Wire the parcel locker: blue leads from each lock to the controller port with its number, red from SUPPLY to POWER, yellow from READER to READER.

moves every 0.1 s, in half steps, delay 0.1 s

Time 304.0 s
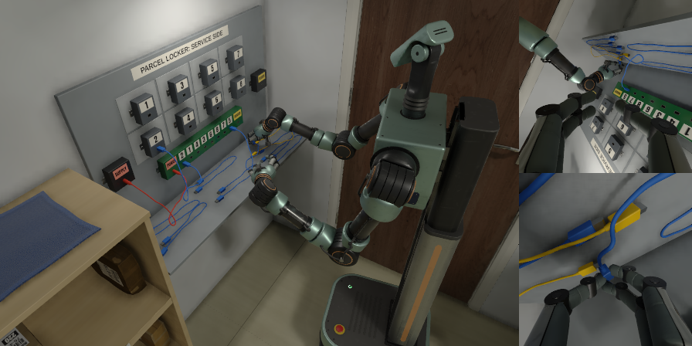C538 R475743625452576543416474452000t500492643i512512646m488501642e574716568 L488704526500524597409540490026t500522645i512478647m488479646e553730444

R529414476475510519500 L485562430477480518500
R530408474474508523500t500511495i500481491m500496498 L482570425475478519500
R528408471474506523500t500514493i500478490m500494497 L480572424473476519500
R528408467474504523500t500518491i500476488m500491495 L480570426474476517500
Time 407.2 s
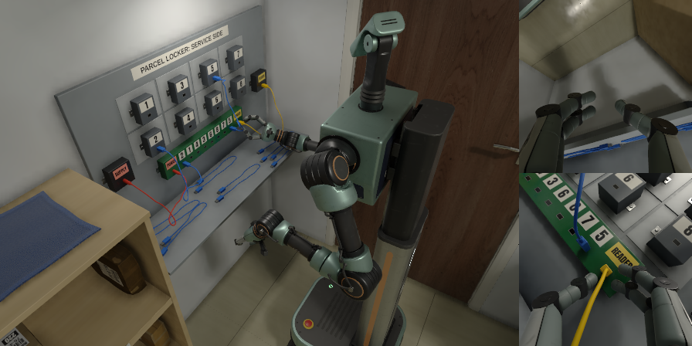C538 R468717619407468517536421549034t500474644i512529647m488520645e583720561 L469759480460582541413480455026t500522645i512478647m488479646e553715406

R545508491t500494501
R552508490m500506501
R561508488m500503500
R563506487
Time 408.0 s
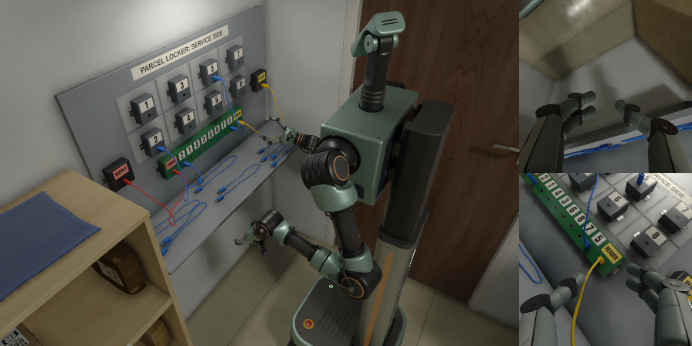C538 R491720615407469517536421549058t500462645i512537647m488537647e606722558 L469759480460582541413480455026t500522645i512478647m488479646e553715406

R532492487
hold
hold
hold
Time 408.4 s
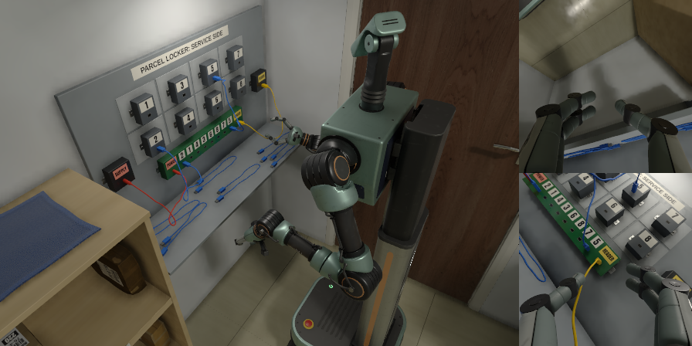C538 R496719613407468517536421549058t500462645i512537646m488537647e614721557 L469759480460582541413480455026t500522645i512478647m488479646e553715406

hold
hold
R513498492508496501500t500504500i500496500m500496500
R526498483519494500500t500512500i500488500m500488500
R542500476530490499500t500512500m500488500
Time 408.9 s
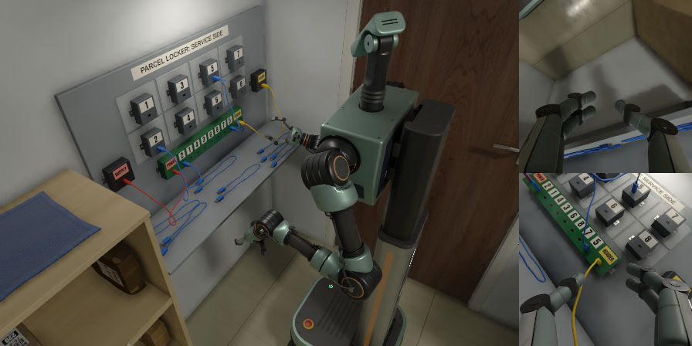C538 R497719612407468516536420548057t500463645i512537647m488537647e614721558 L469759480460582541413480455026t500522645i512478647m488479646e553715406

R550498470536488499500t500512500i500488500m500488500
R553498467538486500500t500505499i500496499m500496499
R555500465539484498500t500516495i500487497m500487497
R555502467537484497500t500504499i500497499m500497499
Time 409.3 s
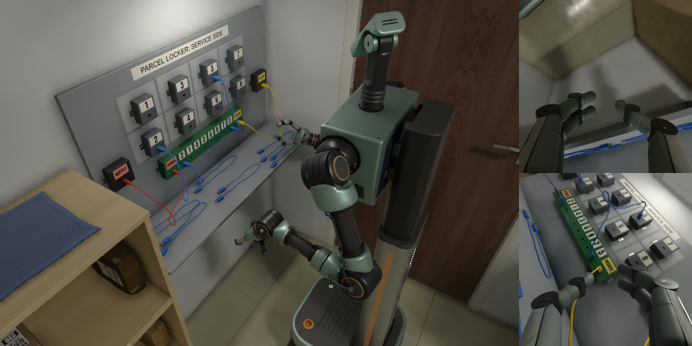C538 R506719606406467501532410530032t500476645i512524646m488524647e623717561 L469759480460582541413480455026t500522645i512478647m488479646e553715406

R553502467537484497500t500515495i500488497m500488497
R548504467535484495500t500494503i500503502m500503502
R543508470535482490500
R531512474533482488500m500506502
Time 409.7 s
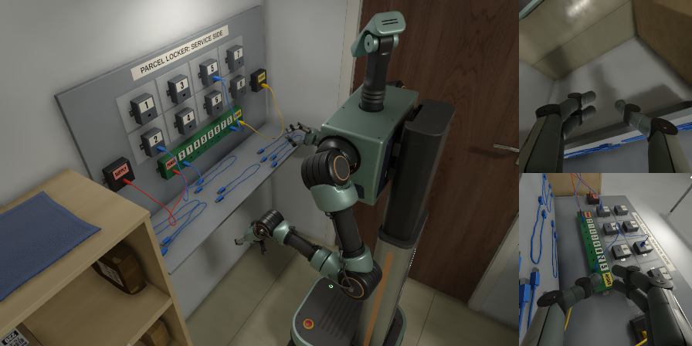C538 R517720599406472482526404509012t500487642i512516644m488516645e633710567 L469759480460582541413480455026t500522645i512478647m488479646e553715406

R518516478533482488500
R504522480535482488500i500501500
R495522484535482490500
R488526486536482493500
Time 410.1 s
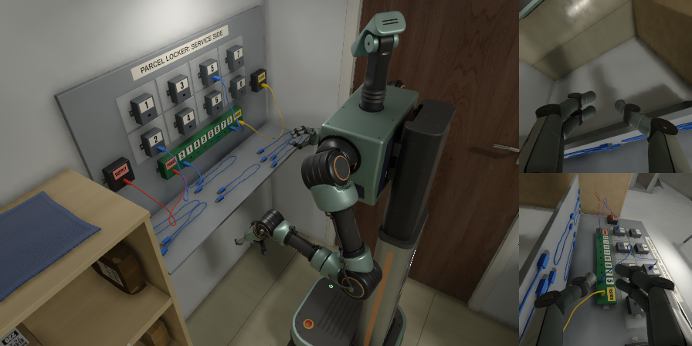C538 R521724594407487465518402489027t500478646i512521647m488521647e637705572 L469759480460582541413480455026t500522645i512478647m488479646e553715406

R483526486534480492500
R481526487532480492500
R480526491533480490500
R477524494534482486500
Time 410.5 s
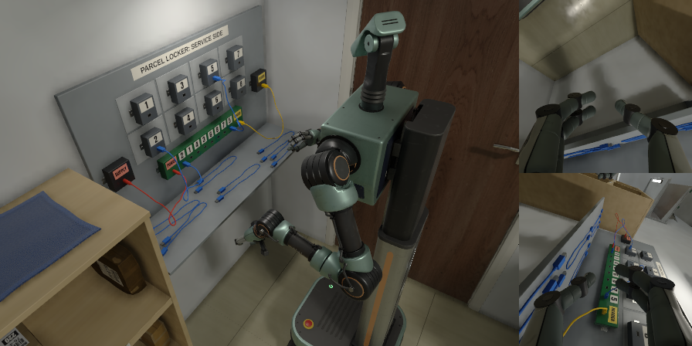C538 R518731591413502451516407468027t500478646i512521647m488522647e630707574 L469759480460582541413480455026t500522645i512478647m488479646e553715406

R475518498535484484500
R473512504534486486500
R472510508537488489500
R472508510537490491500
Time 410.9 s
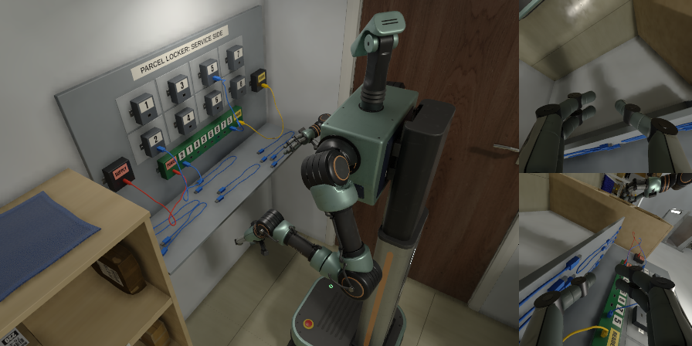C538 R513736591420523444512416448027t500478646i512521647m488522647e623709577 L469759480460582541413480455026t500522645i512478647m488479646e553715406

R469508511539492492500
R468508513540492494500
R467508517540492494500
R466506520540492494500
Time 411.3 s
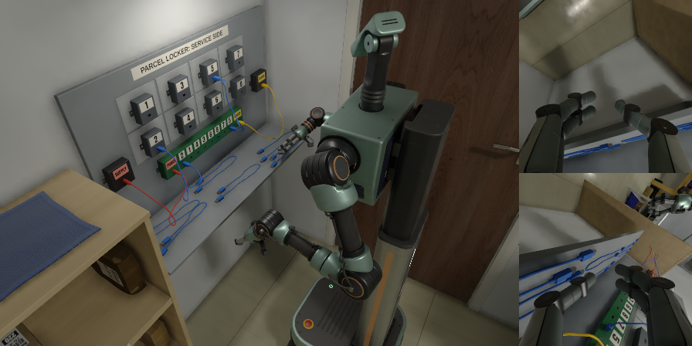C538 R507738594426542448512432428027t500478646i512521647m488522647e615711578 L469759480460582541413480455026t500522645i512478647m488479646e553715406

R463506522540494494500
R462506526540494494500
R462506527540494494500
R463506524534496492500
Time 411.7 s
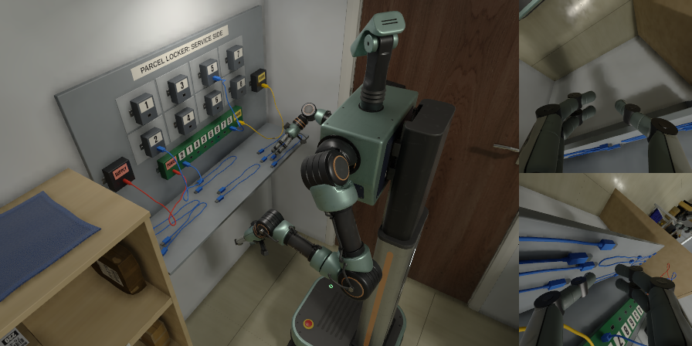C538 R499741599430559459513454412027t500478646i512521647m488522647e605713578 L469759480460582541413480455026t500522645i512478647m488479646e553715406

R464506520529498495500
R474506510518498495500
R485506501509500499500
R494504498503500499500
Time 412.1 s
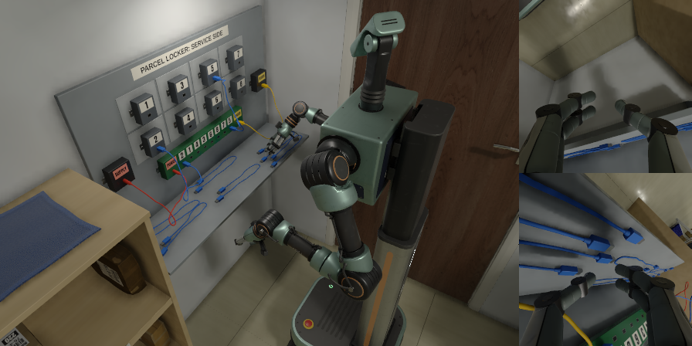C538 R492743604434569470514472405027t500478646i512521647m488522647e595715576 L469760480460582541413480455026t500522645i512478647m488479646e554715406

hold
hold
hold
hold
R496508494502502501500
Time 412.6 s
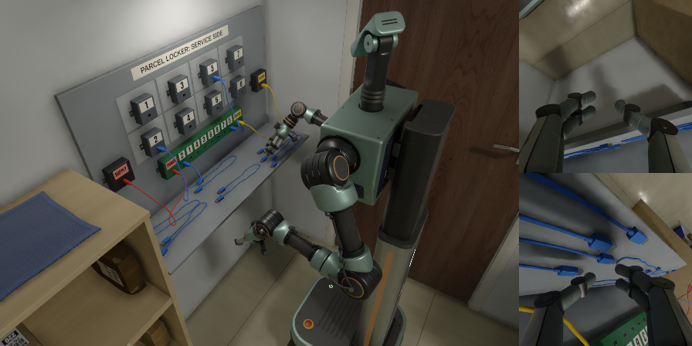C538 R491743604435570470514473405027t500478646i512521647m488522647e593715575 L469759480460582541413480455026t500522645i512478647m488479646e554715406

R489516490
R483522486500504500500
R483520486t500501500i500499500
R490522492m500499500
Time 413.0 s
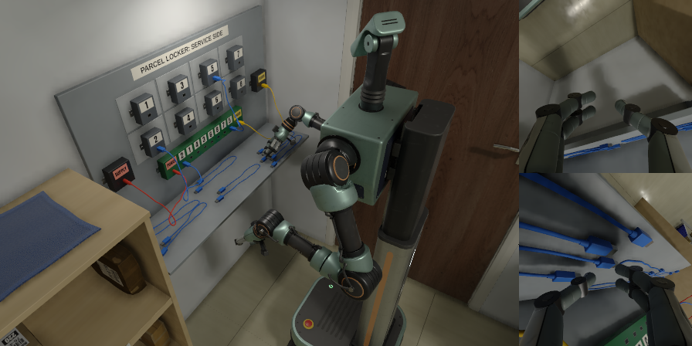C538 R489747602434570472512473405027t500478646i512521647m488522647e591717573 L469759480460582541413480455026t500522645i512478647m488479646e554715406

R497522495t500504500i500496500m500496500
R503518499t500509497i500493498m500493498
R503510499t500503500i500497500m500497500
R503508499t500508497i500494498m500494498
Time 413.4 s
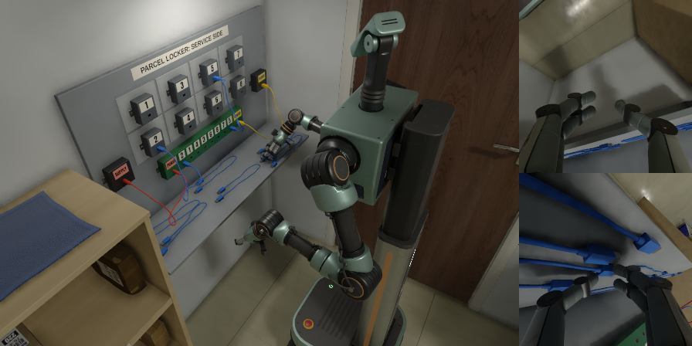C538 R488751601434569472512473404017t500483644i512517646m488517646e590717571 L469759480460582541413480455026t500522645i512478647m488479646e553715406

Rt500512496i500490497m500491497
Rt500518491i500484493m500485494
Rt500526486i500476489m500480491
Rt500524485i500473487m500482491
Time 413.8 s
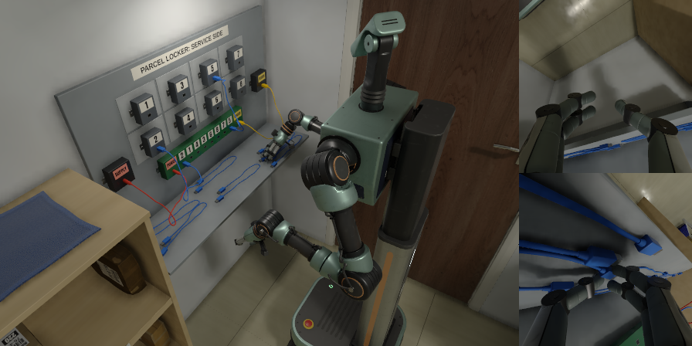C538 R488751601434569472512473404004t500491642i512516646m488507642e590717571 L469760480460582541413480455026t500522645i512478647m488479646e553715406

R503492497t500523486i500470485m500487493
R503482497t500522487i500468485m500490496
R504468495t500520489i500469485m500493497
R508462494t500514494i500472488m500497500
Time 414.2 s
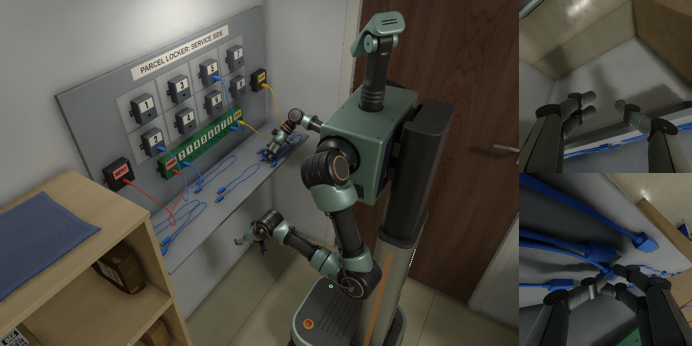C538 R488749601434570472512473404000t500494640i512518646m488499639e590717571 L469759480460582541413480455026t500522645i512478647m488479646e553715406

R508472496t500509497i500476490m500501501
Rt500504499i500481492m500505502
Rm500504502
Rt500508497i500480492m500501501
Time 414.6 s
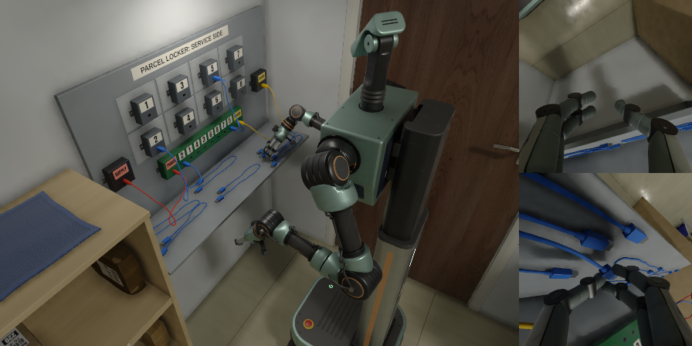C538 R489745601434570472512473404001t500491643i512517647m488502641e591717572 L469759480460582541413480455026t500522645i512478647m488479646e553715406

hold
R503496497
R514492490503492499500
R524490485505482497500t500511496m500499500
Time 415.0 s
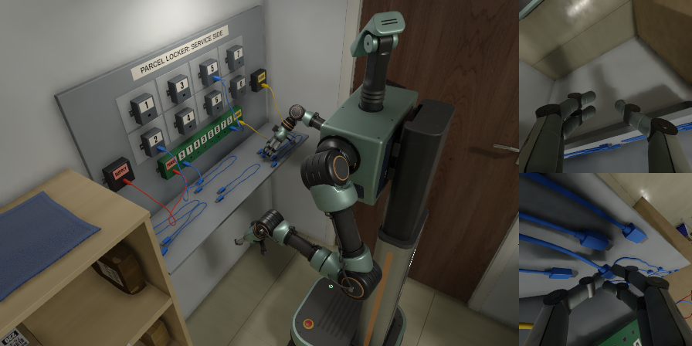C538 R489745601434570472513473405002t500490644i512516647m488502642e591717572 L469759480460582541413480455026t500522645i512478647m488479646e553715406

R533490483509472499500
R537492485511466497500
R540492488511462497500
R538490493511460499500
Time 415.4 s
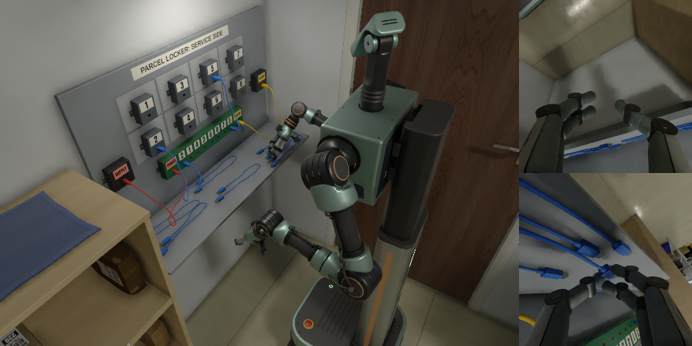C538 R496743597442573464531479407002t500490644i512516647m488502642e594716574 L469759480460582541413480455026t500522645i512478647m488479646e553715406

R540490500512460502500
R539490504512460502500t500511495i500479491m500498499
R541488511512462502500
R539484515511462504500
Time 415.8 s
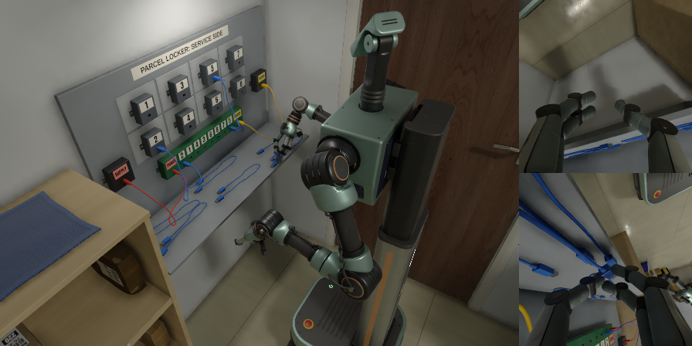C538 R504742597453576455556487418001t500490644i512516647m488502642e595714578 L469759480460582541413480455026t500522645i512478647m488479646e553715406

R543482522511460504500
R542480526511464504500
R536480526511470506500
R527484521509478505500
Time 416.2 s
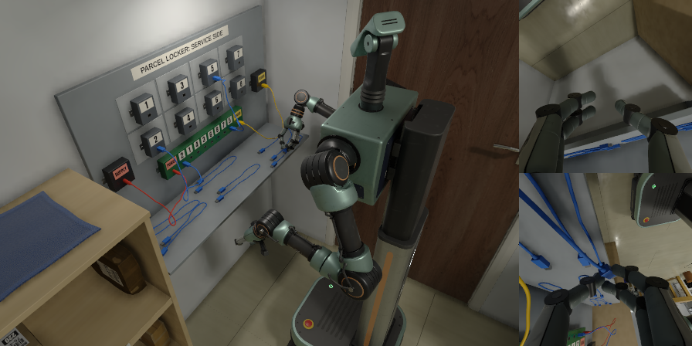C538 R512738602463579450576495435001t500490644i512516647m488501642e596710584 L469759480460582541413480455026t500522645i512478647m488479646e553715406

R515490511504488501500
hold
R501498498500500500500
hold
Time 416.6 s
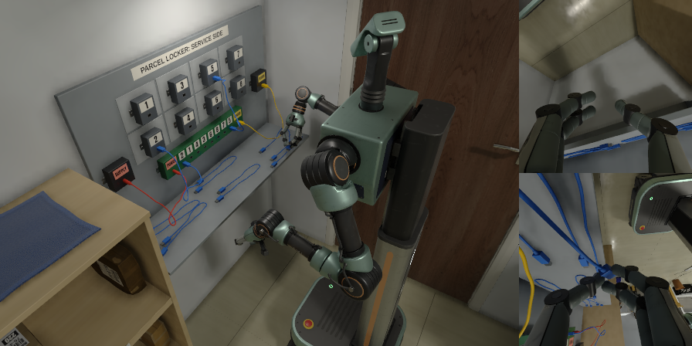C538 R515737605466579450581498441001t500490644i512516647m488501642e597707587 L469759480460582541413480455026t500522645i512478647m488479646e553715406

B499501501
B493505506
B481512517
B467520529
B456526538
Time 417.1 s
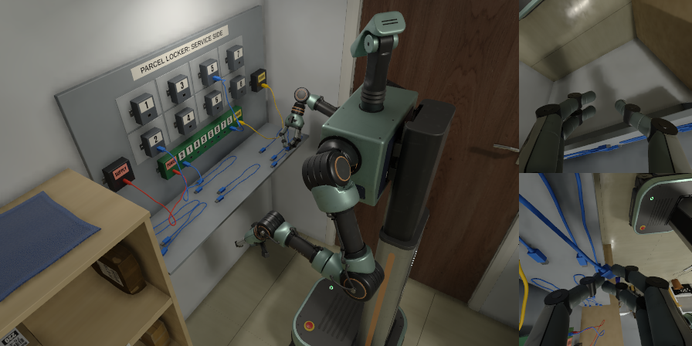C538 R513738601467579448582497442001t500490644i512516647m488501642e596707584 L470760476460582539414480454026t500522645i512478647m488479646e556715402

B449530544
B449530545
B453528543
B461523535
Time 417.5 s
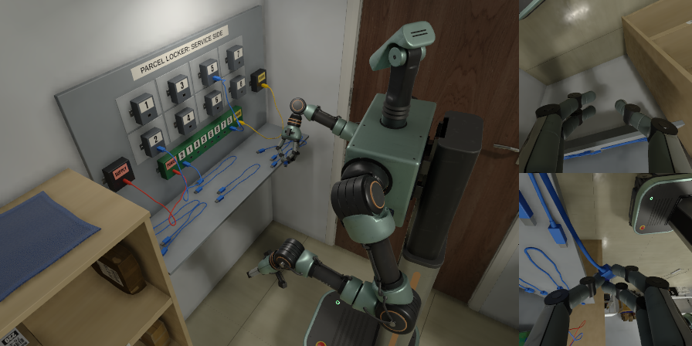C538 R510736571473579446588498452001t500490644i512516647m488501642e594707565 L482759441455582535420480444026t500522645i512478647m488479646e575715379

B473516524
B487508512
hold
hold
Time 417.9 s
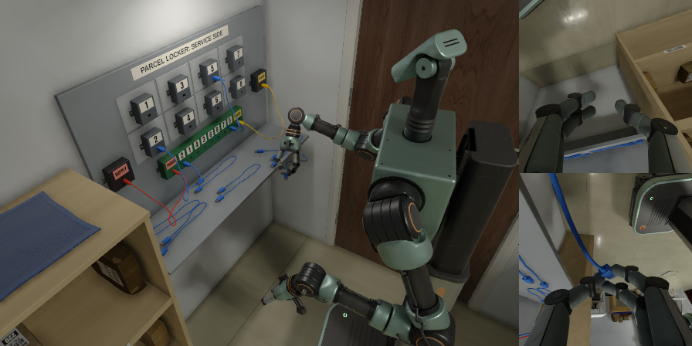C538 R509736552477579444591498459001t500490644i512516647m488501642e592707553 L491759421452582532424480438026t500522645i512478647m488479646e589715367

hold
hold
hold
hold
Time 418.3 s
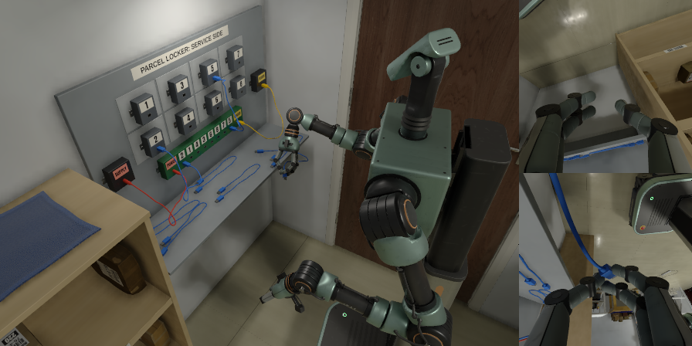C538 R508737554477579443591497459001t500490644i512516647m488501642e592707554 L489760423453582531424480438026t500522645i512478647m488479646e588715368

hold
hold
hold
hold
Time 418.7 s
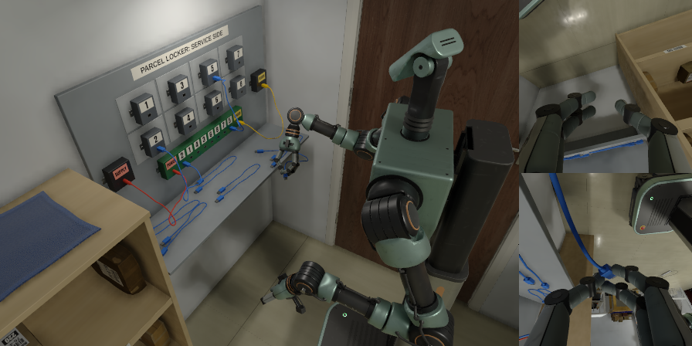C538 R509737554477579444591498459001t500490644i512516647m488501642e592707553 L490759422452582531424480438026t500522645i512478647m488479646e588715367

R482482498501508503500
R458466501503516503500
R432448503503524503500t500510496i500478491m500499500
R418438505503530503500
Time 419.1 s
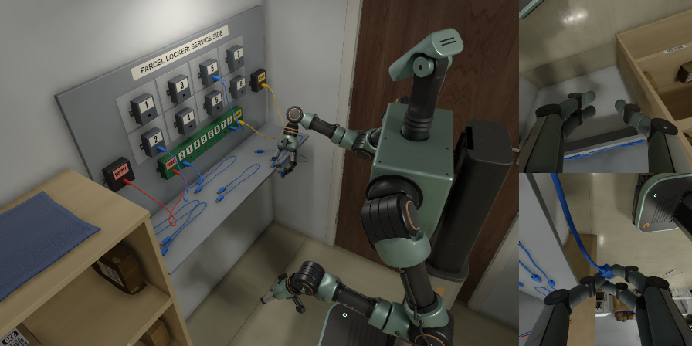C538 R505734554473579445589499455001t500490644i512516647m488501642e590707553 L490759422452582531424480438026t500522645i512478647m488479646e588715367

R412434505504534506500
R421440504504534506500
R440450504503536505500
R460462506501538503500
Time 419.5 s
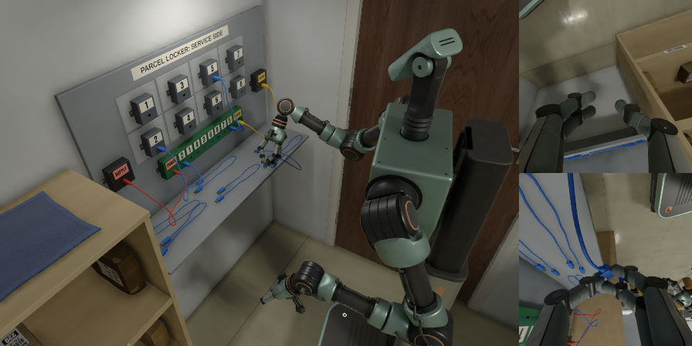C538 R487722555460580455577502436001t500490644i512515647m488501642e577705551 L490760422452582531424480438026t500522645i512478647m488479646e588715367

R472470508499540502500
R475472507499538502500
R480478504497538501500
R486482504496538501500
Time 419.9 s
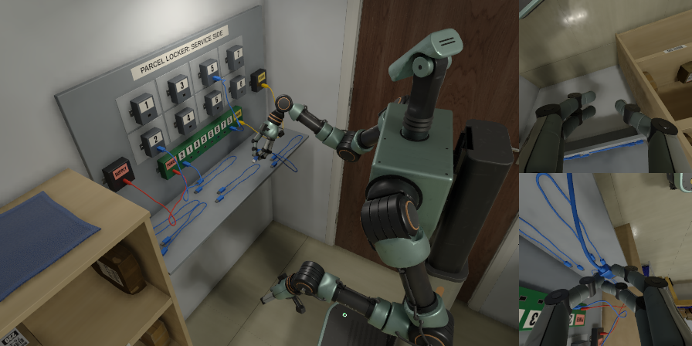C538 R479715557448579468556503417001t500490644i512515647m488501642e575705549 L490759422452582531424480438026t500522645i512478647m488479646e588715367

R492488504495540503500
R497492503495540503500
R499496502493538502500
R499494502493538502500
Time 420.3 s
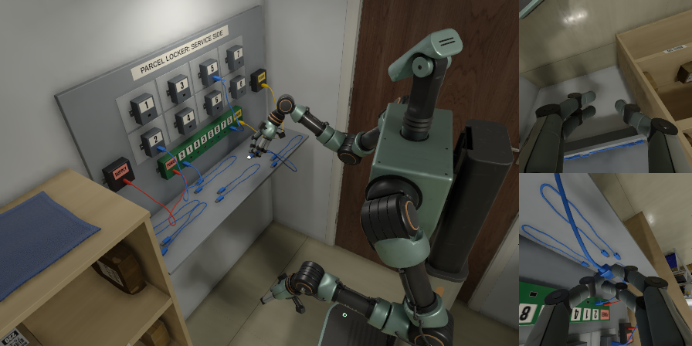C538 R477713559440578481531501405001t500490644i512515647m488501642e576708546 L490759422452582531424480438026t500522645i512478647m488479646e588715367

R498496499493538502500
R499498497491538503500
R501498498489538503500
R501498498491536503500
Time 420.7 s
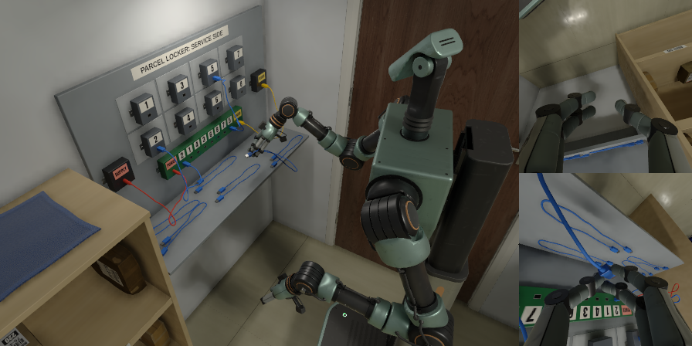C538 R476713559436576493505495400001t500490644i512515647m488501642e577711542 L490759422452582531424480438026t500522645i512478647m488479646e588715367

R501498498491536503500
R501498496488538505500
R501498498488538505500
R499496497488536505500t500511496i500478490
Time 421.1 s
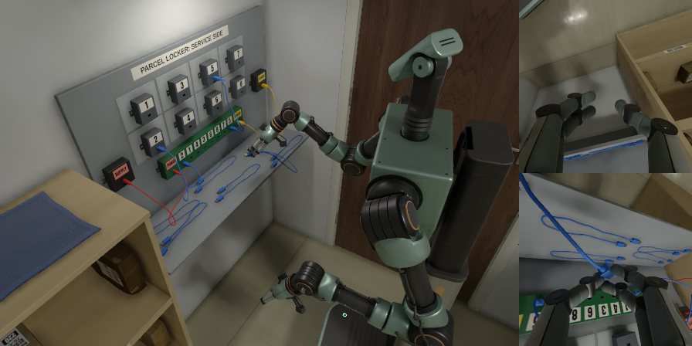C538 R476713560434575505479487403001t500490644i512515647m488501642e577714537 L490759422452582531424480438026t500522645i512478647m488479646e588715367

R499498497488536505500
R501498498488536505500
R501498498487538506500
R498496499487536506500t500513495i500478490m500498500
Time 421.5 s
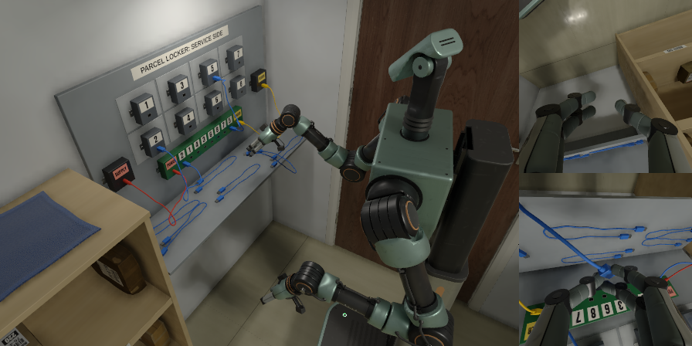C538 R475712560434573515455478413002t500489645i512515647m488501642e575716530 L490759422452582531424480438026t500522645i512478647m488479646e588715367

R496498499487536506500
R496498501485536506500
R492498504485536506500
R484498510487534506500
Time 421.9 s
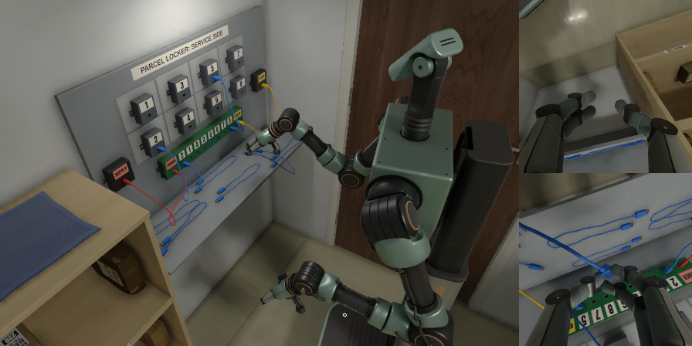C538 R475712560436573525436468430001t500490645i512515647m488500642e572717523 L490759422452582531424480438026t500522645i512478647m488479646e588715367

R465500522489534507500
R446500537489530507500
R433498558494518504500
R433500575t500516492i500475488m500496497
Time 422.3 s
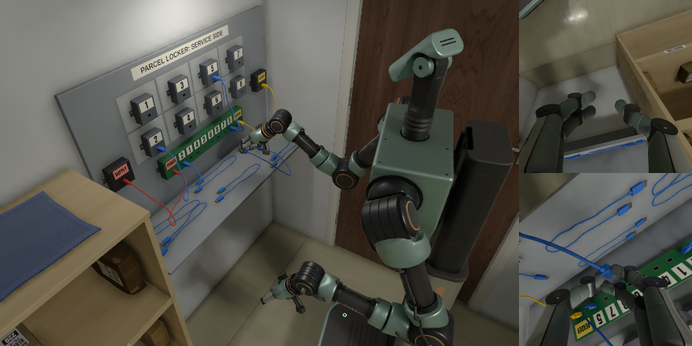C538 R468713565440572534423459450001t500490645i512515647m488500643e564714520 L490759422452582532424480438026t500522645i512478647m488479646e588715367

R454498590t500520490i500472486m500494496
R480498592t500523487i500470484m500492495
R501496582499500502500t500526485i500467482m500490494
R507496561t500525486m500492495
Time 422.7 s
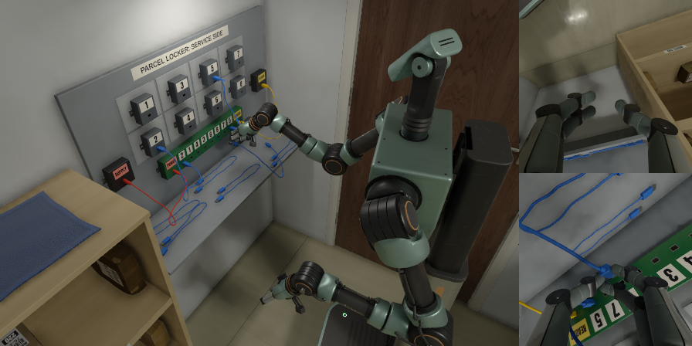C538 R457713582441572535422459453000t500490645i512515647m488498641e558705533 L490760422453582532424480438026t500522645i512478647m488479646e588715367

R505496544t500518490i500471485m500496498
R500494532t500512494i500476488m500501500
R501496521t500511495i500477489m500502501
R502498513
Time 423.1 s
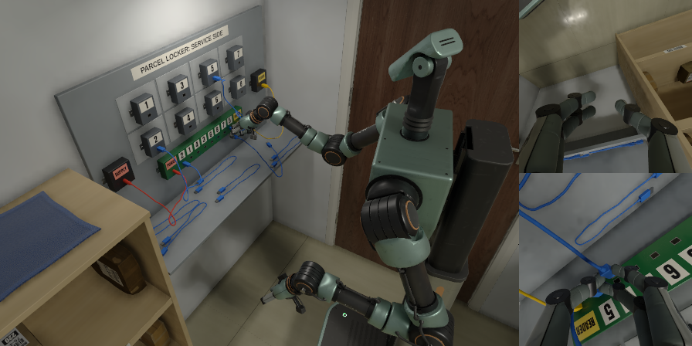C538 R458713592440572535422458453000t500490645i512515647m488497641e559702540 L490759422452582532424480438026t500522645i512478647m488479646e589715367

hold
hold
hold
hold
hold
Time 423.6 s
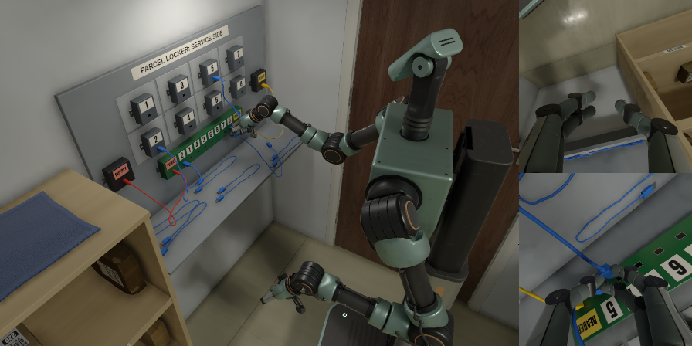C538 R458713594440572535422458453000t500490645i512515647m488499641e559701542 L490759422452582531424480438026t500522645i512478647m488479646e588715367

R492496504505504497500
R484496505510506495500
R477494505513508494500
R480496504513506494500
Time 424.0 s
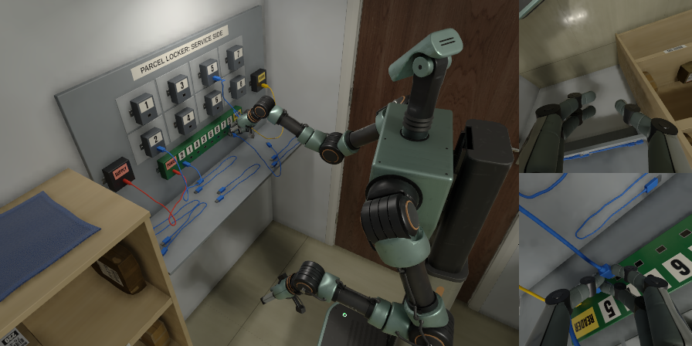C538 R456713595443572540420462453000t500490645i512515647m488499641e556700540 L490759422452582531424480438026t500522645i512478647m488479646e589715367

R484494505508504496500
R490496505
R494496506t500516492i500482494
R494500506
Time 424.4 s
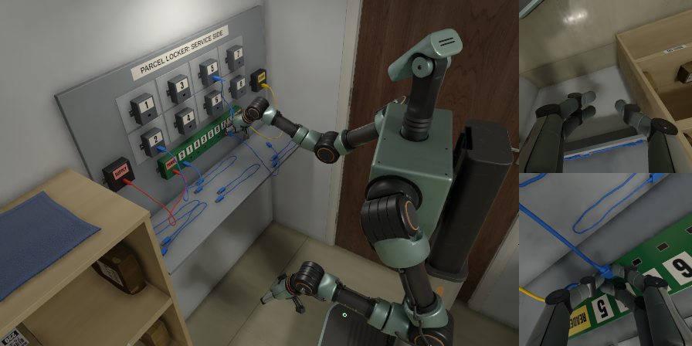C538 R452712597446571544418466454000t500490645i512515647m488499641e552697538 L490759422452582532424480438026t500522645i512478647m488479646e589715367

R494498504
R494498504
Rt500518491i500478491m500497499
Rt500521488i500475489m500494497
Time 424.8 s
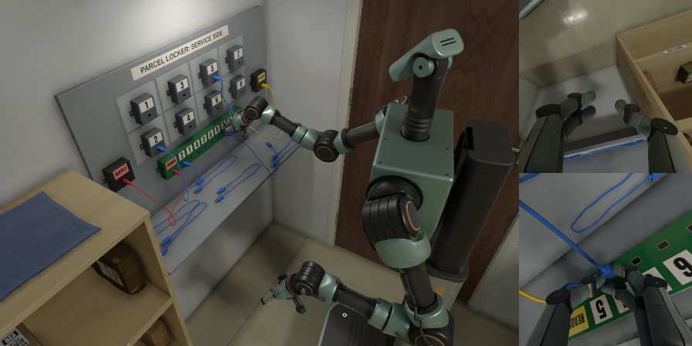C538 R451712597446572544418466454000t500491644i512516648m488499642e551696538 L490759422452582532424480438026t500522645i512478647m488479646e589715367

Rt500525485i500472487m500491495
Rt500527482i500469485m500490494
Rt500530480i500467483m500488493
Rt500531478i500465482m500488492
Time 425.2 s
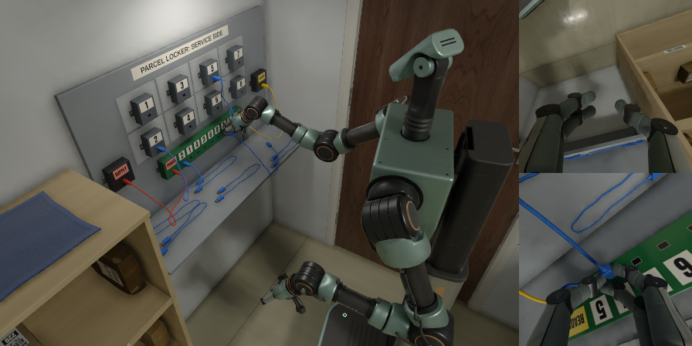C538 R451712597446572544418466454000t500493644i512517648m488497640e551695538 L490759422452582532424480438026t500522645i512478647m488479646e588715367

Rt500530479m500488493
R494500506
R491502510
R487502513
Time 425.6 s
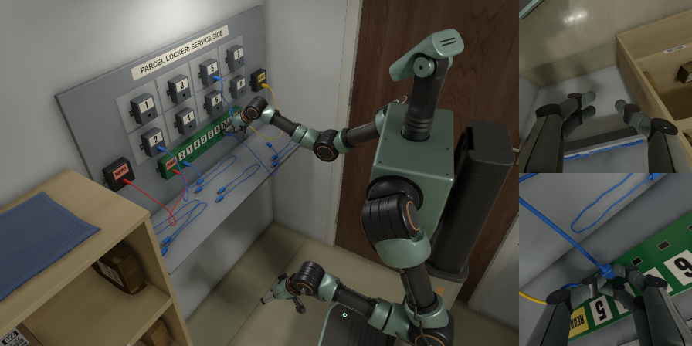C538 R451712597446572544418466454000t500493643i512517648m488496640e550695539 L490759422452582532424480438026t500522645i512478647m488479646e588715367

R485504514
R482506517
R482506517
R482508517
